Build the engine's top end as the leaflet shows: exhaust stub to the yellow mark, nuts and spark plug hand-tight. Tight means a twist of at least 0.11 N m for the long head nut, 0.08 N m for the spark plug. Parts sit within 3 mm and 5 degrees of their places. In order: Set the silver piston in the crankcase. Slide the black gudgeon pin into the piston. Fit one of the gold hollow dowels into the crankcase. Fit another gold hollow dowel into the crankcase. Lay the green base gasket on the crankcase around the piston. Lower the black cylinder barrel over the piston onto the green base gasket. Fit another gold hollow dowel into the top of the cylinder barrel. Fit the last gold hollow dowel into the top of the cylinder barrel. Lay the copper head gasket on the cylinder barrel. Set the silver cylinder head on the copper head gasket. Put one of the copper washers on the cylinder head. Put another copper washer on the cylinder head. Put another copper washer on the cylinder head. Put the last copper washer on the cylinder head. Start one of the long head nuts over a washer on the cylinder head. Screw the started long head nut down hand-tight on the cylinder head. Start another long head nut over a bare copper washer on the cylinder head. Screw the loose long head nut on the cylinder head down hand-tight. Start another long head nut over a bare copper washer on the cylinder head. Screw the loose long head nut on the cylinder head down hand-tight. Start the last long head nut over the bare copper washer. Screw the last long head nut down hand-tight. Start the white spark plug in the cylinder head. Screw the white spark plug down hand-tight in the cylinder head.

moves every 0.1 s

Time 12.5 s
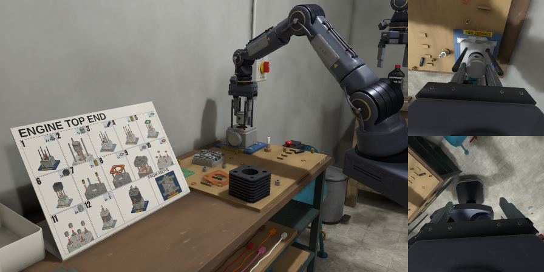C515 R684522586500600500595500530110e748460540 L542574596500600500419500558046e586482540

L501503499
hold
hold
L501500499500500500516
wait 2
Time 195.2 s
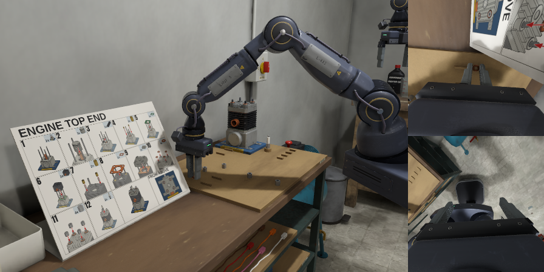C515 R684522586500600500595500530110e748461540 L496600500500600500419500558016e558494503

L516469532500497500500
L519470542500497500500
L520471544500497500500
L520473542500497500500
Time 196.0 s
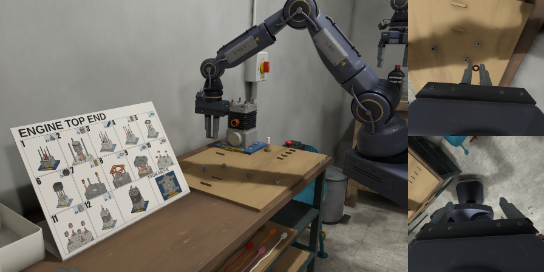C515 R684522586500600500595500530110e748461540 L511577535499600500414500551016e574478514

L520472544500497500500
L520472544500497500500
L520473543501497500500
L519473543501496500500
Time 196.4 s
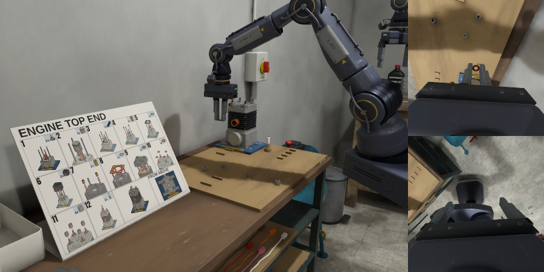C515 R684522586500600500595500530110e748461540 L519566554500600500412499547016e580474518

L519473543500496500500
L520474543500497500500
L520475545500497500500
L521478546500497500500
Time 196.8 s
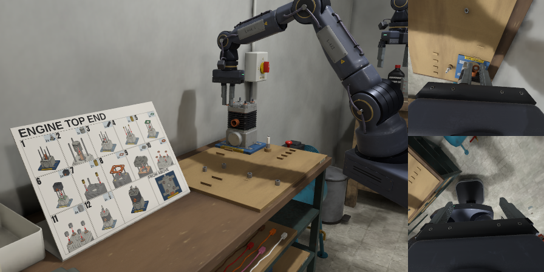C515 R684522586500600500595500530110e748461540 L526556572500600500409500542016e584474524

L521482547500497500500
L522486549501497500500
L522491549501497500500
L522496548500497500500
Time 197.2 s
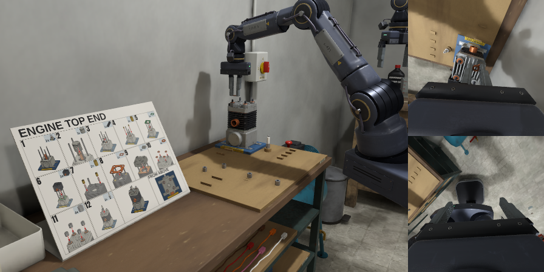C515 R684522586500600500595500530110e748461540 L534551592500600500408499538016e587478534

L521499547500497500500
L516502536
L511504523501498500500
L506503510
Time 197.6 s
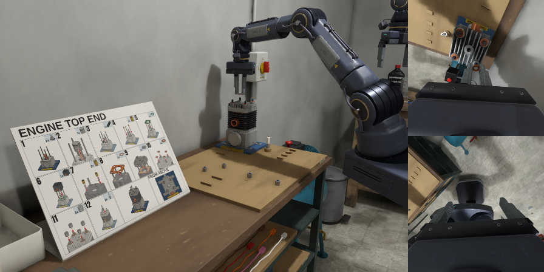C515 R684522586500600500595500530110e748461540 L540552606500600500406500535016e589484544

hold
hold
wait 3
L500499498
hold
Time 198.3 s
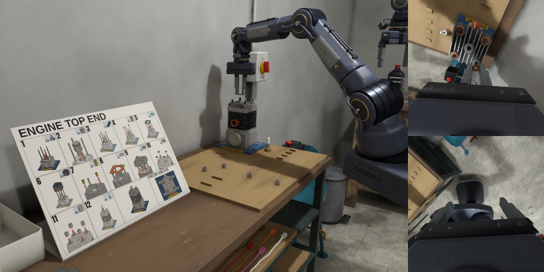C515 R684522586500600500595500530110e748461540 L540553606500600501406500535016e589484545

hold
L500499499
hold
L501500499
L501501499
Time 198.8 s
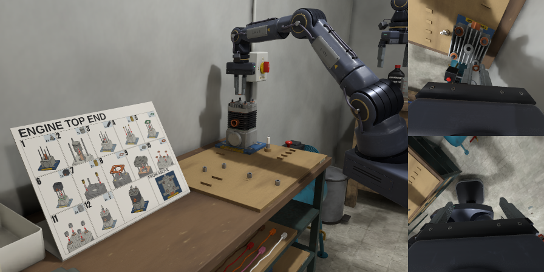C515 R684522586500600500595500530110e748461540 L540553606500600501406500535016e589485545

L501503498
L501504498
L501504498
L501505499
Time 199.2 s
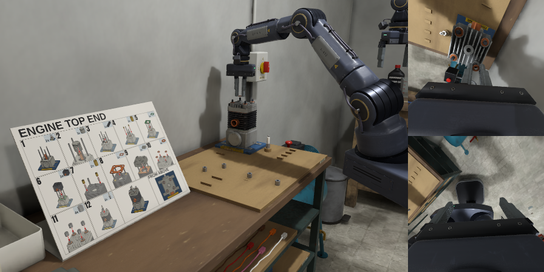C515 R684522586500600500595500530110e748461540 L540555606500600501406500535016e589484544

L500505499
L500505499
L501504499
L501505499
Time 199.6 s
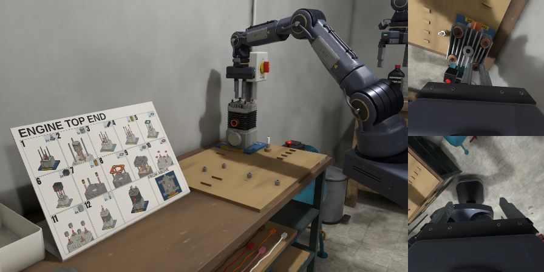C515 R684522586500600500595500530110e748461540 L540557606500600501406500535016e588485545

L501504499
L501504499
L501504499
hold
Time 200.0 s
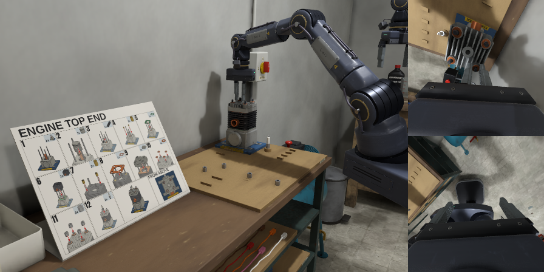C515 R684522586500600500595500530110e748461540 L540559606500600501406499535016e588485545

hold
L501501499500500500510
hold
hold
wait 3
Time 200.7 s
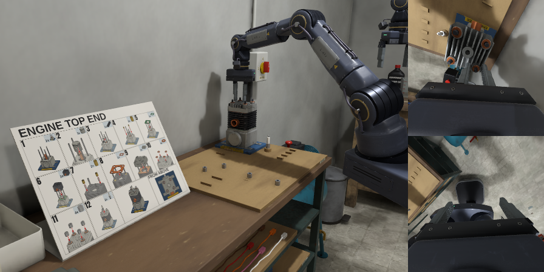C515 R684522586500600500595500530110e748461540 L540559606500600500406500535026e588485545

hold
hold
hold
L500487498
L499476493
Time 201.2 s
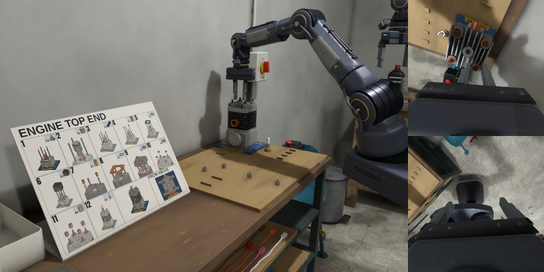C515 R684522586500600500595500530110e748461540 L540556606500600501406500535026e588485545

L494476477500497500500
L490486460499493500500e497480473
L487494449500490500500
L487500447500490500500
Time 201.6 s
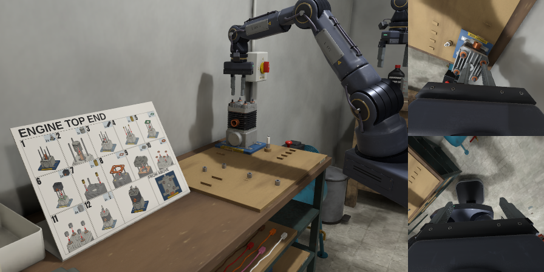C515 R684522586500600500595500530110e748460540 L536551590500600501403499525026e588477534

L486506448500490500500
L486512450500491500500
L487519451500490500500
L489525454499490500500
